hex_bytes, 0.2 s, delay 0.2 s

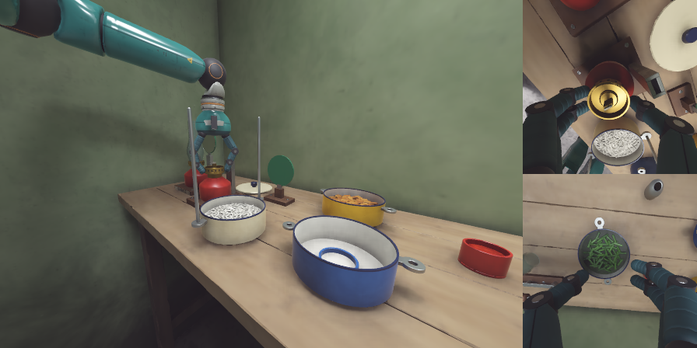R 378 20 93, 0 100 -1, -84 0 54, 56, tips 0 -37 145, 12 36 146, -12 36 146. L -129 80 478, -2 100 0, 95 2 30, 50, tips 0 34 145, 12 -34 147, -12 -34 147. Base. Camera 966, 0 20 98, 100 0 0

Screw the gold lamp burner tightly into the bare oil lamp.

8008008008008008008DC8008008008008008008008008007F88018057FE804D3CBE18007EF7F880080080080080C7FD800800800
